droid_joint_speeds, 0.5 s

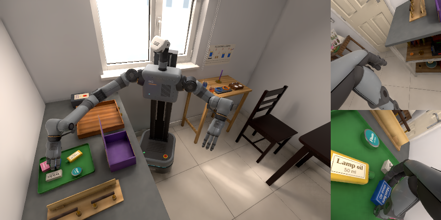R joints 35 55 -20 67 65 -55 -36, 691 -500 25, 14 -26 -96, 86 50 -1, 57, tips 17 11 123, 27 84 125, 6 84 125, -13 40 67. L joints 2 61 21 130 72 -88 10, 481 358 202, 0 0 -100, -94 34 0, 96, tips 17 13 122, 29 -106 123, 6 -107 125, -18 -107 121. Torso joints 565. Base. Camera 1098 133 860, -78 -6 -62, -14 99 9

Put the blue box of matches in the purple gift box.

[0.00, 0.01, 0.00, 0.01, 0.00, -0.01, 0.01, 0.64, 0.002, 0.010, -0.002, 0.001, 0.000, 0.000, 0.000, 0.001, -0.001, 0.000, 0.000, -0.007, 0.00, 0.00, 0.00, 0.00, 0.00, 0.00, 0.00, 0.00, 0.000, 0.000, 0.000, 0.000, 0.000, 0.000, 0.000, 0.000, 0.000, 0.000, 0.000, 0.000, 0.000, 0.000, 0.000, 0.000]
